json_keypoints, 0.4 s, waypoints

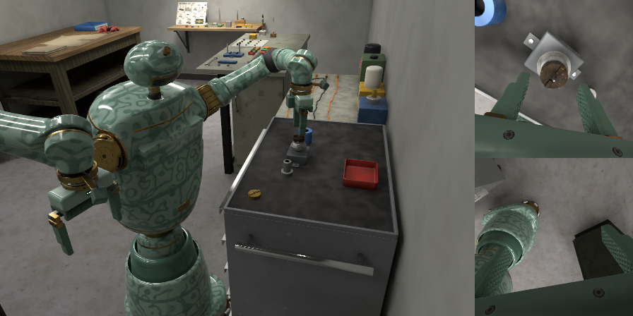R 308 -417 152, -4 -1 -100, 0 -100 1, 110. L 442 296 123, 0 0 -100, 65 -76 0, 58. Base. Camera 880 -721 628, -49 72 -49, 84 54 -4
{"right": {"points": [313.1, -415.5, 271.8, 307.9, -351.6, 151.3, 307.6, -481.6, 152.5]}, "left": {"points": [442.3, 297.1, 242.8, 467.5, 267.1, 122.9, 416.8, 325.9, 122.6]}, "base": [0.0, 0.0, 0.000]}

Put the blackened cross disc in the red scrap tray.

{"right": {"points": [313.0, -415.6, 271.8, 307.8, -351.6, 151.4, 307.5, -481.6, 152.5]}, "left": {"points": [443.2, 297.4, 208.8, 468.3, 267.7, 88.9, 417.6, 326.5, 88.8]}, "base": [0.1, 0.0, 0.000]}
